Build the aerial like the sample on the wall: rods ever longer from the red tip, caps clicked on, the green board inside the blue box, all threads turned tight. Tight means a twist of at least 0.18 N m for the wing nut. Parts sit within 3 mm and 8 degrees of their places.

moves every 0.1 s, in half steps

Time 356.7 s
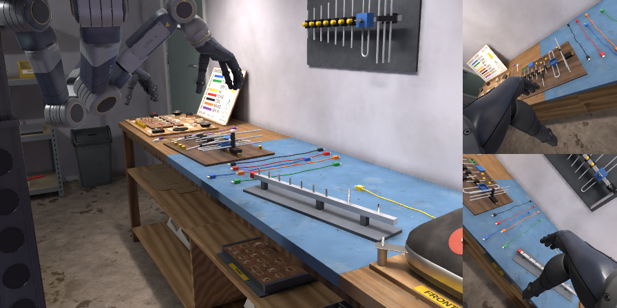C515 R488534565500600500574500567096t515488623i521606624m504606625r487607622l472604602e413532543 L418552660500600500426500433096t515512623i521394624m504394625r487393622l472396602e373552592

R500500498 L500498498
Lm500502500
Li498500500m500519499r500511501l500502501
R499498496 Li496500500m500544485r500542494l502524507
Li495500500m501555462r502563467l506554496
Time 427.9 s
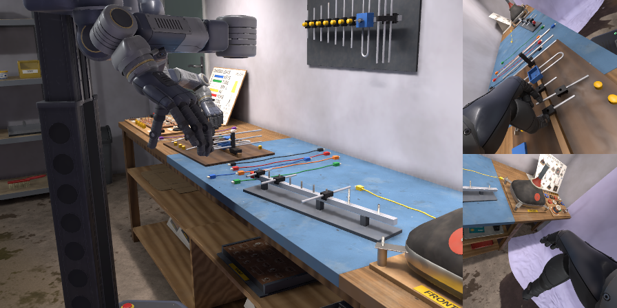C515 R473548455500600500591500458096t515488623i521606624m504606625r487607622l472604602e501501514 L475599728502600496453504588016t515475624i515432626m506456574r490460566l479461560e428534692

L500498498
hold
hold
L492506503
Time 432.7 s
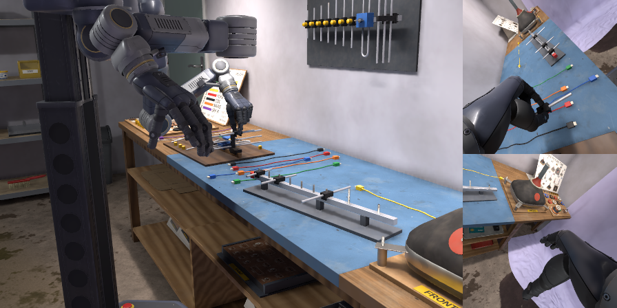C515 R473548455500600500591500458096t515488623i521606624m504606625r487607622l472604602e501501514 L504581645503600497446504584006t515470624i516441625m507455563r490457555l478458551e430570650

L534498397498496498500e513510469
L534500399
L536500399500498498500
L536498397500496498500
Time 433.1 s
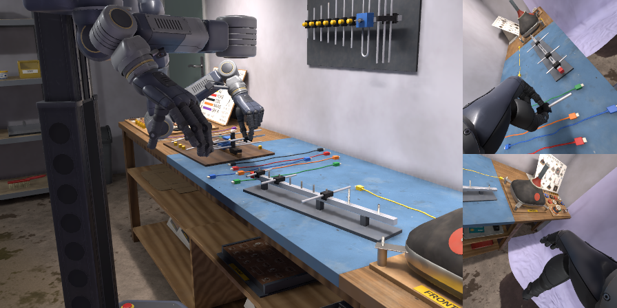C515 R473548455500600500591500458096t515488623i521606624m504606625r487607622l472604602e501501514 L512581623503600497444505583006t515470624i516441625m507455563r490457555l478458551e434571645

L534498397
L534500399500496498500
L534500399
L536498399498496498500
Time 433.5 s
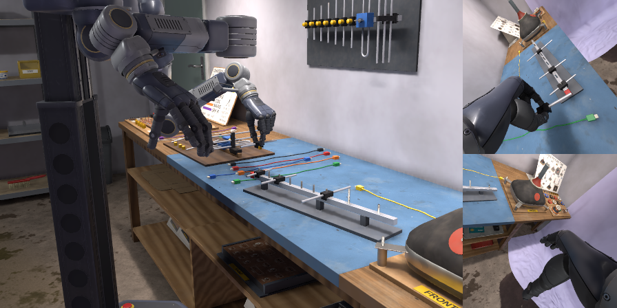C515 R473548455500600500591500458096t515488623i521606624m504606625r487607622l472604602e501501514 L520580600503600497442504581006t515470624i516441625m507455563r490457555l478458551e442570649

L536498399
L536500399500496498500e585476513
L536500399e589472502
L536498399500496498500e591472483
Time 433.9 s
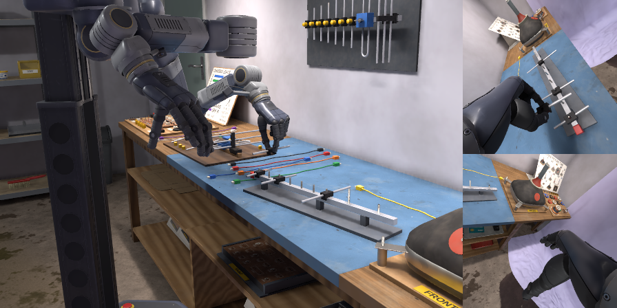C515 R473548455500600500591500458096t515488623i521606624m504606625r487607622l472604602e501501514 L528581578503600497440504580006t515470624i516441625m507455563r490457555l478458551e461565651

L538498399e586472470
L537504403497496496500e577472461
L534514409
L527528431
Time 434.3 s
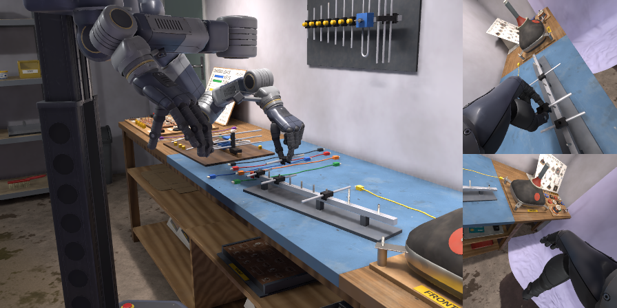C515 R473548455500600500591500458096t515488623i521606624m504606625r487607622l472604602e501501514 L535583557504600497439505579006t515470624i516441625m507455563r490457555l478458551e478559643

L516542463500498498500
L508540489
hold
L501504504
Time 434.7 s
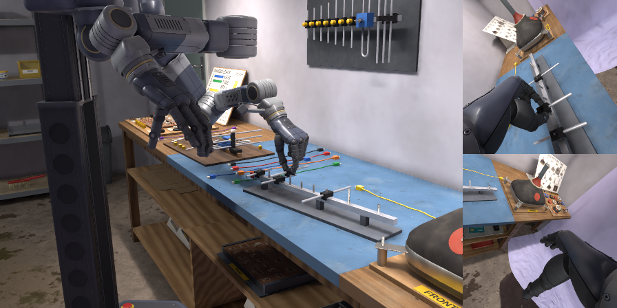C515 R473548455500600500591500458096t515488623i521606624m504606625r487607622l472604602e501501513 L537589553505600497438505578006t515470624i516441625m507455563r490457555l478458551e479559640

hold
L498500502
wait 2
L499498504
hold
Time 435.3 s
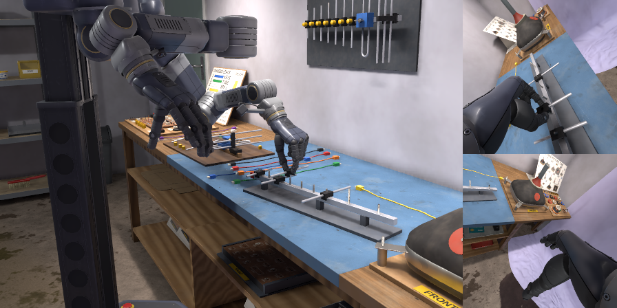C515 R473548455500600500591500458096t515488623i521606624m504606625r487607622l472604602e501501514 L537590554505600497438506578006t515470624i516441625m507455563r490457555l478458551e478559640

hold
L496500503
hold
L498500502
L500504502498500502500
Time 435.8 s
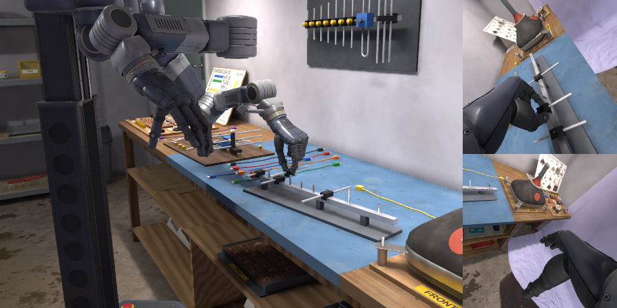C515 R473548455500600500591500458096t515488623i521606624m504606625r487607622l472604602e501501514 L536590554505600497438506578006t515470624i516441625m507455563r490457555l478458551e478560640

L500510502496500503500
L498512502496500503500
L498510502
L498508502
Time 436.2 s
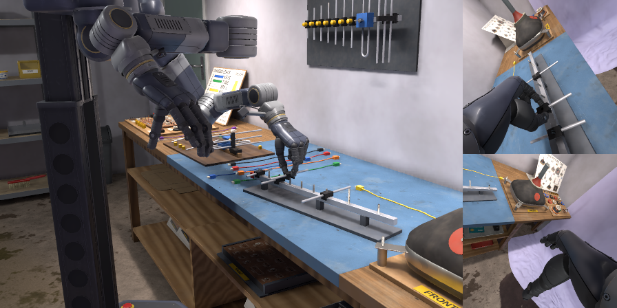C515 R473548455500600500591500458096t515488623i521606624m504606625r487607622l472604602e501501514 L537592554503600495438506578006t515470624i516441625m507455563r490457555l478458551e477560640

L498510500
L498514500
L498518500
L498520502
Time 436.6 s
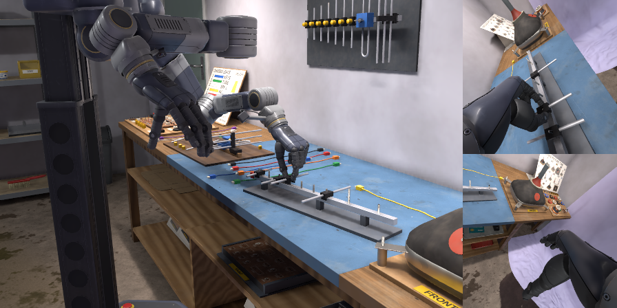C515 R473548455500600500591500458096t515488623i521606624m504606625r487607622l472604602e501501514 L537595554503600495438506578006t515470624i516441625m507455563r490457555l478458551e476561640

L498518502
L498510500
hold
Lt502490498i501511496
